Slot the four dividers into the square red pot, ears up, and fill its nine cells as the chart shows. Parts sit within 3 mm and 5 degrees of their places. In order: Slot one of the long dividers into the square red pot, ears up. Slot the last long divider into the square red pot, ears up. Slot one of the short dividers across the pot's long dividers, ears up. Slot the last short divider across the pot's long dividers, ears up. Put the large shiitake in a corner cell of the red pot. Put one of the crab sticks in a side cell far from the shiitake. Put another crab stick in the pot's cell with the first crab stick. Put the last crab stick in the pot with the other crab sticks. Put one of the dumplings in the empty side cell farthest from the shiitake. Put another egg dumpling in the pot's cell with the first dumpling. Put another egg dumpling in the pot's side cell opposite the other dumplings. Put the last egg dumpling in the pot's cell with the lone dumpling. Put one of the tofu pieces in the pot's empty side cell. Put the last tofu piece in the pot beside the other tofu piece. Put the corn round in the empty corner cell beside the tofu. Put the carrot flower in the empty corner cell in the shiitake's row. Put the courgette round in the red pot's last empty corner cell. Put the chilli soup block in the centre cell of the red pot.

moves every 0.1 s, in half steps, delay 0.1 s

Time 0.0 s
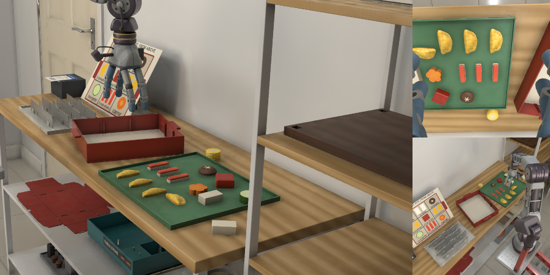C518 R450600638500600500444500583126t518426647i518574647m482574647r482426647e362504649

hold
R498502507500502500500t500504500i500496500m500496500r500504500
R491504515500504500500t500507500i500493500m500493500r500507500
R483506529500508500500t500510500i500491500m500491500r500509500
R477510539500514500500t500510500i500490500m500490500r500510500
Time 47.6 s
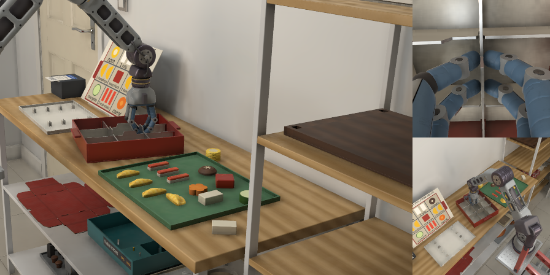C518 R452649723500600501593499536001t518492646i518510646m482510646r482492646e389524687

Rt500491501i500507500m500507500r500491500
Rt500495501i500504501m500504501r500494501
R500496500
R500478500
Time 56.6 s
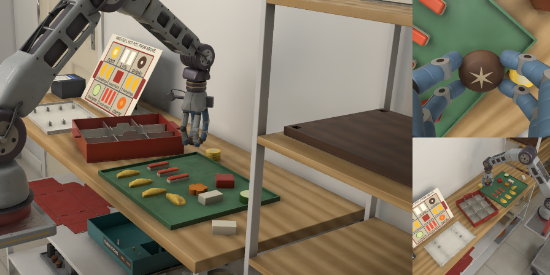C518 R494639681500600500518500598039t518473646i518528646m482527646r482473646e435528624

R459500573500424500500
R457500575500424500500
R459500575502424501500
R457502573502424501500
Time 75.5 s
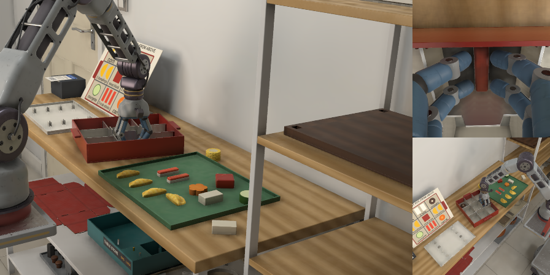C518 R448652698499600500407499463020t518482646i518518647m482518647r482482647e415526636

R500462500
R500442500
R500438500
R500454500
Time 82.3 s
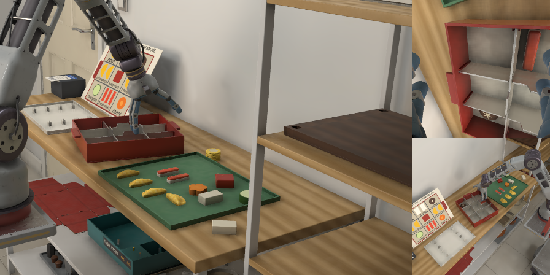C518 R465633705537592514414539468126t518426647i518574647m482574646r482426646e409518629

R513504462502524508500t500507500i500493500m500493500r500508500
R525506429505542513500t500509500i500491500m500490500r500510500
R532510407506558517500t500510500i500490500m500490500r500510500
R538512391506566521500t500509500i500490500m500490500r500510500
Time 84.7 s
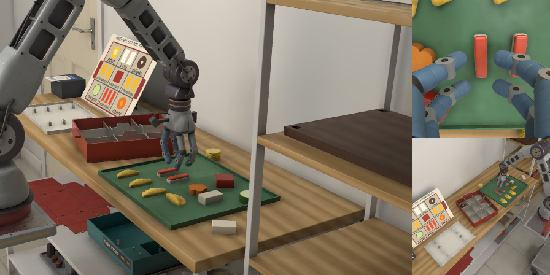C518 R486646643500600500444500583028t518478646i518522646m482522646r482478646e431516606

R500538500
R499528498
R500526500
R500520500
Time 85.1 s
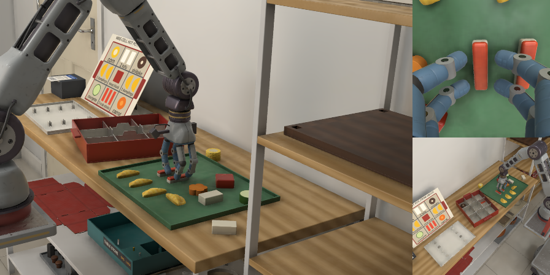C518 R486653643500600500444500583029t518478646i518522646m482523647r482478646e434519608

hold
hold
hold
Rt500503500i500497500m500496500r500503500
Rt500507500i500494500m500493500r500507500
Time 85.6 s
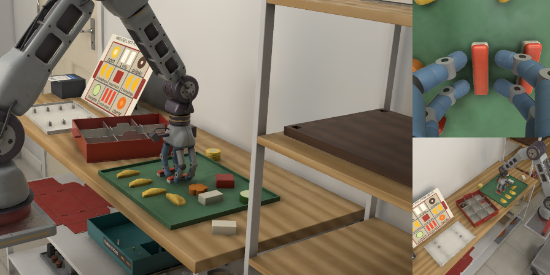C518 R486654643500600500444500583028t518478647i518522646m482522647r482479646e435520609

R502500499t500510500i500491500m500490500r500510500
Rt500505500i500496500m500495500r500505500
Rt500504500i500496500m500495500r500505500
Rt500502499i500497499m500496498r500503499
hold
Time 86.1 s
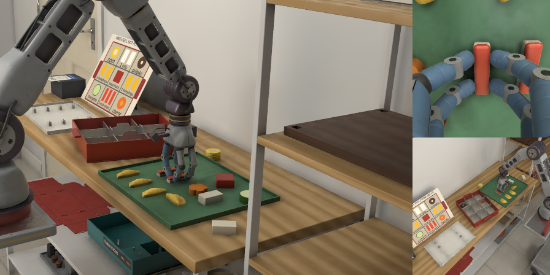C518 R486654643500600500444500583015t518486647i518517647m482516647r482485647e435520609

Rr500503498
hold
hold
hold
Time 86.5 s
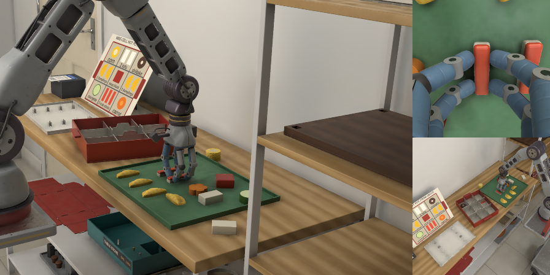C518 R486654643500600500444500583015t518486647i518516646m482515647r482485646e435520609

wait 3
R500494500
R500484500
R500462500
R498438501
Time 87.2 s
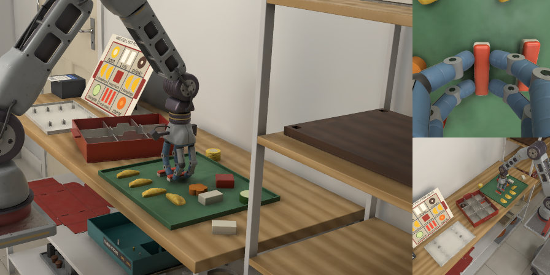C518 R486651643500600500444500583015t518486647i518516646m482515646r482485646e433518607

R489426515500490500500
R473436540500472500500
R455458565498454501500
R441480583500442500500
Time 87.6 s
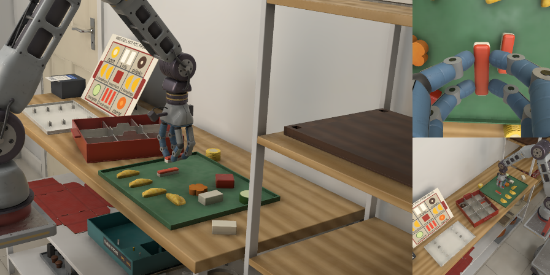C518 R481638650501600500431501572015t518486647i518516646m482515646r482485646e425513606

R433496594500436500500
R432500596500432500500
R432500596501432502500
R434500596501432502500
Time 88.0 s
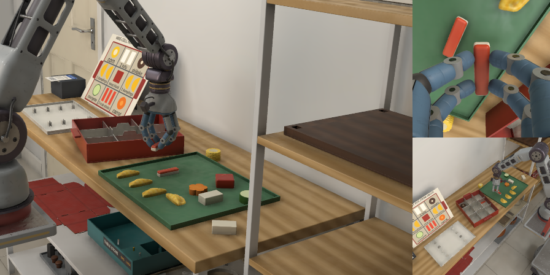C518 R469638666501600500408501539015t518486647i518516646m482515646r482485646e420514613

R432500596501434502500
R432500596502434499500
R435500591502436499500
R441500583502442501500
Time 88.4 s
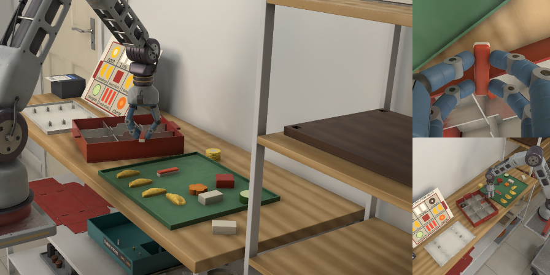C518 R454638688501600500401501488015t518486647i518516646m482515646r482485646e414517625

R455500567501454502500
R472500542500470500500
R485500522502486499500
hold
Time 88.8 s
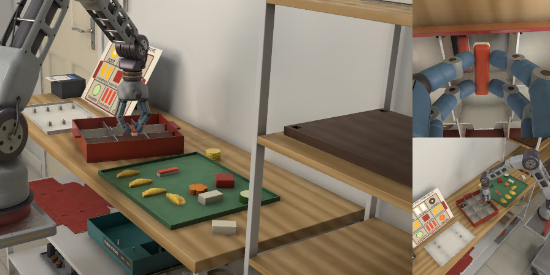C518 R447638698501600500406501465015t518486647i518516646m482515646r482485646e411519630

hold
hold
hold
hold
R501516498500496500500
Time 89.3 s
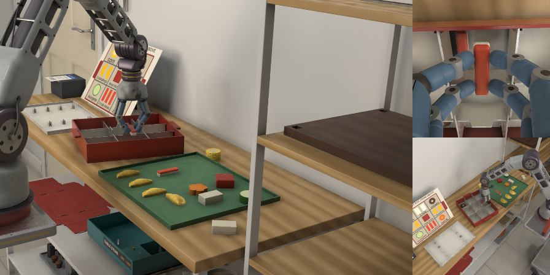C518 R447638698500600501406501465015t518486647i518516646m482515646r482485646e411519630

R501534498500494500500
R501550498
R500548500
R500542500
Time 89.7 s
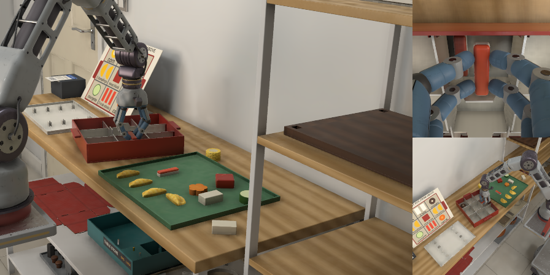C518 R447645698500600501407501462015t518486647i518516646m482515646r482485646e413521632

R500528500
R500516500
hold
hold
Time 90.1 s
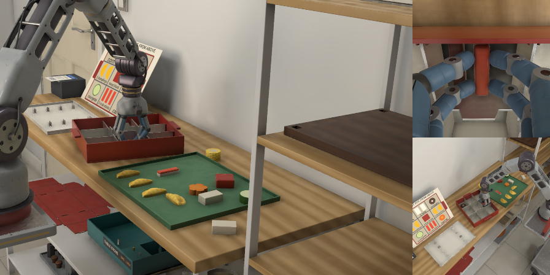C518 R447650698500600501407501463015t518486647i518516646m482515646r482485646e414524635

hold
Rt500501500i500498500m500499500r500501500
Rt500499500i500499500m500499500r500501500
Ri500501500m500501500r500499500
hold
Rt500499500i500502500m500501500r500499500
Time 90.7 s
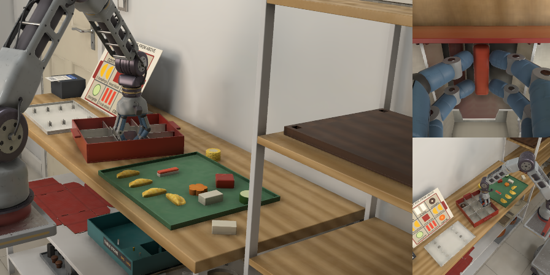C518 R447650698500600501407501463017t518484647i518517647m482516647r482484647e414524635

Rm500502500r500498500
Rt500498500i500502500r500498500
Rt500498500i500501500
Rt500498500
hold
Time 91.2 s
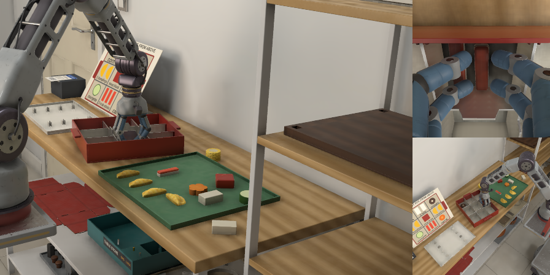C518 R447650698500600501407501463021t518482647i518519647m482518647r482482647e414524635

R500488500
R500466500
R500450500
R500450500
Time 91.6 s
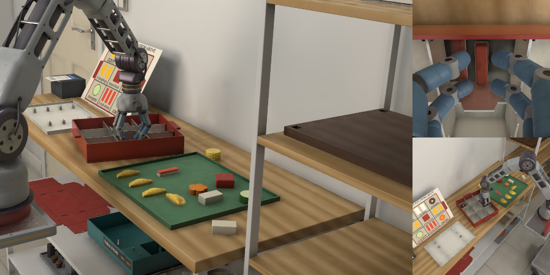C518 R447644698500600501407501463022t518481647i518519647m482518647r482482647e413522632

R500462500
hold
R500496500
hold
